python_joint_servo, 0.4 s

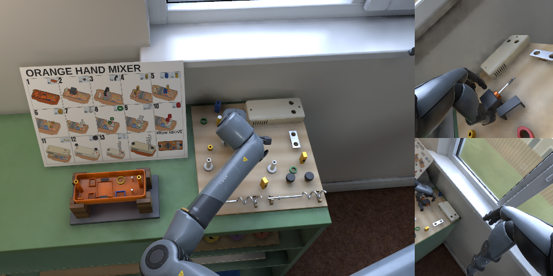R joints 24 90 28 107 -89 104 -157, 421 -331 404, 0 0 -100, 100 0 0, 96, tips 17 -13 122, 29 106 123, 6 107 125, -18 107 121. L joints 49 39 -55 101 40 -63 37, 624 18 49, 3 -2 -100, -87 49 -4, 37, tips 17 -10 124, 27 -83 125, 6 -44 75, -13 -40 67. Torso joints 604. Camera 104 381 1011, 48 -24 -84, -41 -91 4
right.servo_j([0.411, 1.574, 0.481, 1.867, -1.551, 1.807, -2.734])
right.gripper.move(0.096)
right.move_thumb(0.017, -0.013, 0.122)
right.move_index(0.029, 0.106, 0.123)
right.move_middle(0.006, 0.107, 0.125)
right.move_ring(-0.018, 0.107, 0.121)
left.servo_j([0.853, 0.676, -0.952, 1.767, 0.693, -1.099, 0.653])
left.gripper.move(0.037)
left.move_thumb(0.017, -0.010, 0.124)
left.move_index(0.027, -0.083, 0.125)
left.move_middle(0.006, -0.044, 0.075)
left.move_ring(-0.013, -0.040, 0.067)
torso.move(0.604)

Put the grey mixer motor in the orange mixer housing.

right.move_index(0.029, 0.106, 0.124)
left.gripper.move(0.019)
left.move_thumb(0.017, -0.021, 0.124)
left.move_index(0.026, -0.070, 0.125)
left.move_middle(0.006, -0.044, 0.074)
